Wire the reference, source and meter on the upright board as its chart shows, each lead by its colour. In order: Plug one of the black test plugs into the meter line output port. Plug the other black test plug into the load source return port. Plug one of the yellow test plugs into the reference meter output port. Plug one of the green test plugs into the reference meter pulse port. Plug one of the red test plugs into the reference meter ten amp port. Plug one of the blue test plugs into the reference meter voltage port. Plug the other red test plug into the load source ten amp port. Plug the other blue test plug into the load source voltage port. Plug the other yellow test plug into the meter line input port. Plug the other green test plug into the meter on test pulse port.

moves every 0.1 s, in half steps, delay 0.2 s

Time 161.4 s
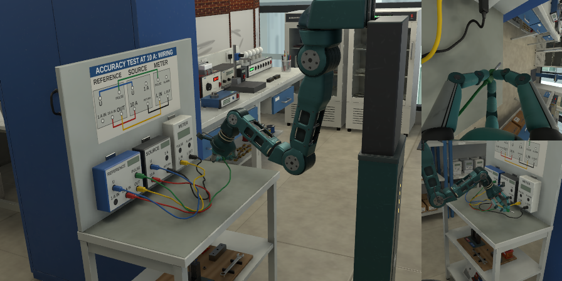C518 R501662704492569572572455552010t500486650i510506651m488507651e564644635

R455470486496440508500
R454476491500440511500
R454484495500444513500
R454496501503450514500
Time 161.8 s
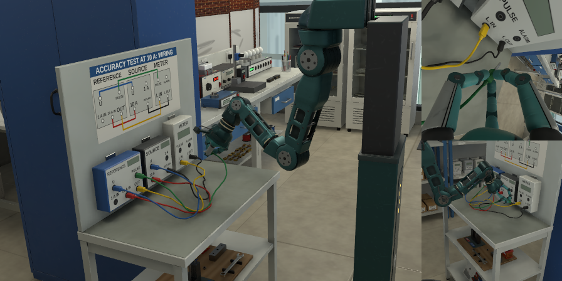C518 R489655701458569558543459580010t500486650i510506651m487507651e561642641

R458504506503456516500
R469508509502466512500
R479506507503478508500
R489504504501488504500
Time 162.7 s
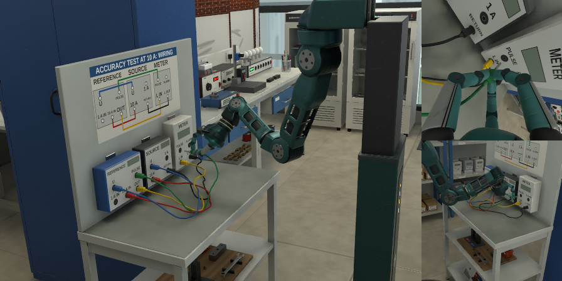C518 R478655702431561538515461591010t500486650i510506651m487507651e558639648

R472498516
R475498513
R477500512
R479500512
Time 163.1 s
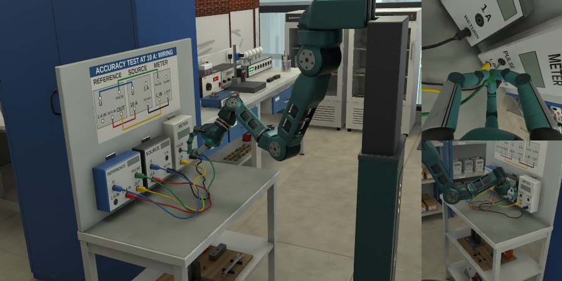C518 R473655704430561537514461591010t500486650i510506651m487507651e554637652

R479498512
R473498514
R473500514
R470498517
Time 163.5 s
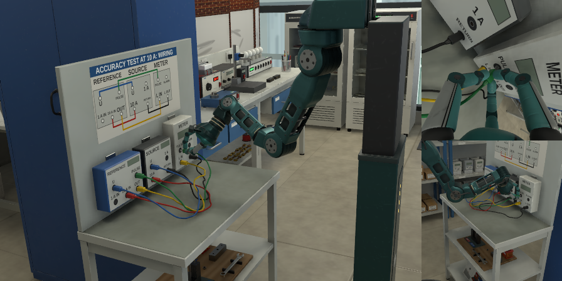C518 R470655706431562537514461591010t500486650i510506651m488507650e551635654

R475500513
R486500507
R497500503
R506500498
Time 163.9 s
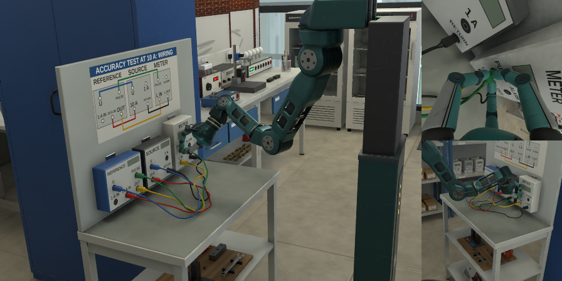C518 R467655708431562537514461591010t500486650i510506651m488507650e550634656

R507500495
hold
hold
R507500495t500518490i499499499m523487484
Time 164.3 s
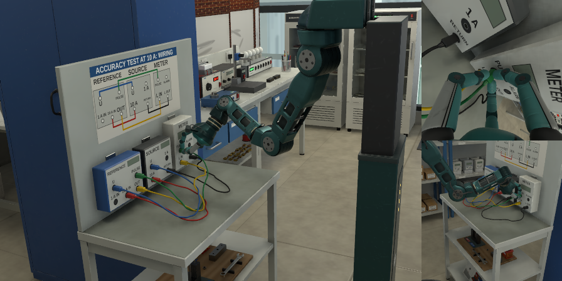C518 R467655707430561537514460591010t500486650i510506651m488507650e551635655

R509500495t500506497i499500500m508495496
R511500494t500499500i501500500m499500500
R516496490t500499500i502501501
R530488483t500499499i503502500m499501499
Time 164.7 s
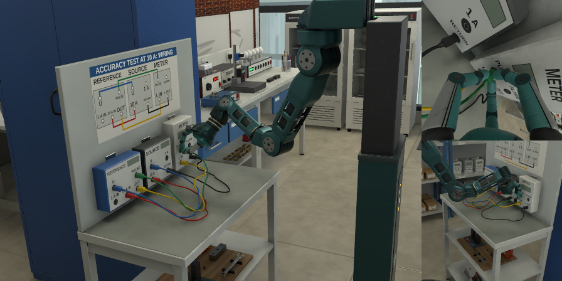C518 R468655707430561538514460591011t500485651i509505650m487508651e551635654

R541478477t500498499i503502500m499500499
R542474475499502504500t500493501i509505501m494503501
R539472473500506506500t500486502i514508502m489507502
R539472471498508507500t500482502i517510502m484509502
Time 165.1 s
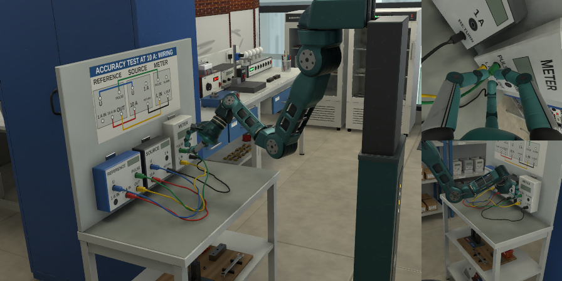C518 R476651703430560538515461591018t500482650i513508651m485509651e556638651

R540472469499508509500t500480501i518511501m482510501
R542474468499508509500i514508500
R540474469499508509500
R536476475501506508500
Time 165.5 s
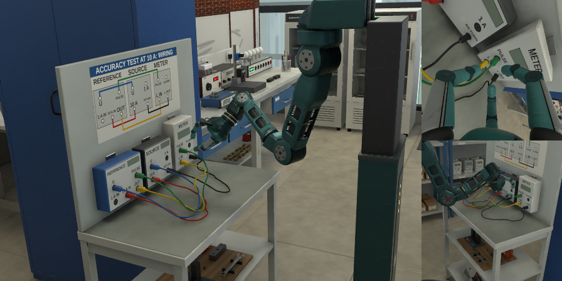C518 R483645697429557541522462590056t500462652i531518653m469518653e563642644

R529478479500506506500
R516488486
hold
hold
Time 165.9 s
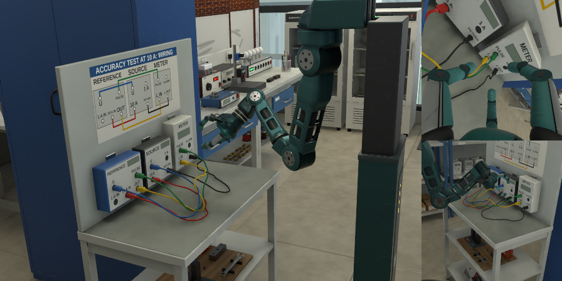C518 R491640691428553545529464589068t500458652i537521653m464521653e567643638

hold
hold
hold
hold
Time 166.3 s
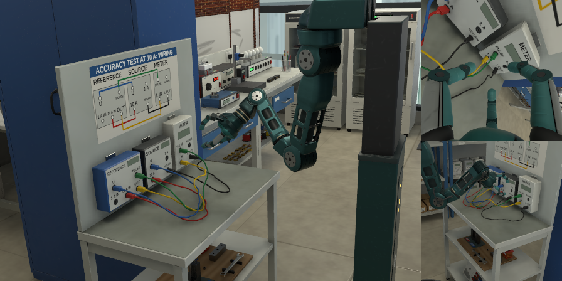C518 R491640691428553545528464589068t500458652i537521653m464521653e567643638

hold
hold
hold
hold
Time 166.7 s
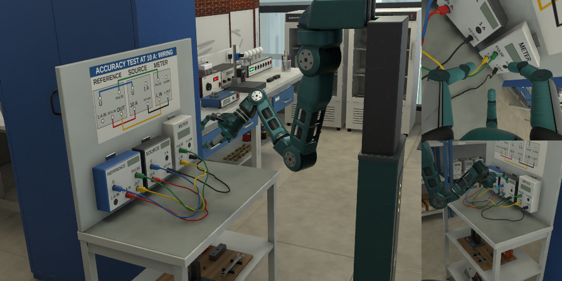C518 R491640691428553545528464589068t500458652i537521653m464521653e567643638

hold
hold
hold
hold
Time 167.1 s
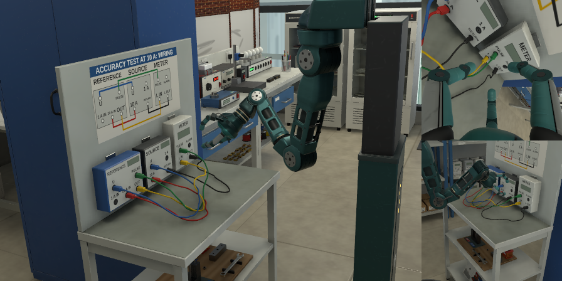C518 R491640691428553545528464589068t500458652i537521653m464521653e567643638

done
